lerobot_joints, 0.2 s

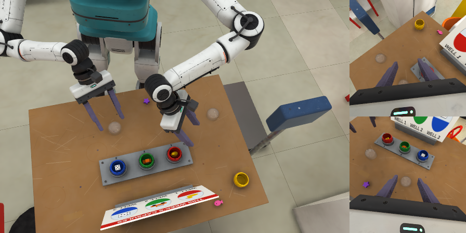R joints 45 17 -62 111 -149 84 34, 476 47 66, 46 36 -81, 62 -78 0, 71. L joints 87 43 -99 99 -117 100 133, 503 333 85, 13 50 -86, 97 -24 1, 71. Torso joints 373. Base. Camera 835 212 925, -42 6 -91, -5 99 9
{"right_j1.pos": 45.1, "right_j2.pos": 16.8, "right_j3.pos": -61.6, "right_j4.pos": 111.1, "right_j5.pos": -149.1, "right_j6.pos": 83.6, "right_j7.pos": 33.7, "right_grip.pos": 55, "left_j1.pos": 87.4, "left_j2.pos": 43.1, "left_j3.pos": -99.3, "left_j4.pos": 98.9, "left_j5.pos": -116.6, "left_j6.pos": 100.2, "left_j7.pos": 132.5, "left_grip.pos": 55, "t1.pos": 373.1, "forward.pos": 0.0, "left.pos": 0.0, "turn_left.pos": 0.0}

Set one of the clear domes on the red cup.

{"right_j1.pos": 44.5, "right_j2.pos": 16.0, "right_j3.pos": -62.6, "right_j4.pos": 110.5, "right_j5.pos": -150.5, "right_j6.pos": 82.9, "right_j7.pos": 34.3, "right_grip.pos": 55, "left_j1.pos": 88.0, "left_j2.pos": 49.0, "left_j3.pos": -100.8, "left_j4.pos": 107.4, "left_j5.pos": -120.2, "left_j6.pos": 97.5, "left_j7.pos": 126.8, "left_grip.pos": 55, "t1.pos": 373.2, "forward.pos": -0.2, "left.pos": -0.1, "turn_left.pos": 0.0}
